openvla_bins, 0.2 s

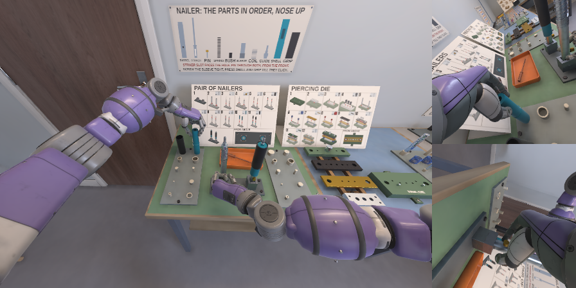R 27 118 526, 2 -38 93, -100 -2 2, 16, tips 15 25 124, 15 68 125, 6 44 74, -10 40 66. L -93 -48 626, 5 74 67, -97 20 -14, 20, tips 15 -30 124, 24 -64 125, 6 -67 125, -10 -40 63. Base. Head 10 42. Camera 1295, 0 -74 -67

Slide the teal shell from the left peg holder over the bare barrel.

128 128 128 128 128 128 44 128 128 128 128 128 128 128 128 128 128 128 128 128 122 123 128 128 128 15 128 128 128 128 128 128 128 128 128 128 128 127 128 128 128 128 128
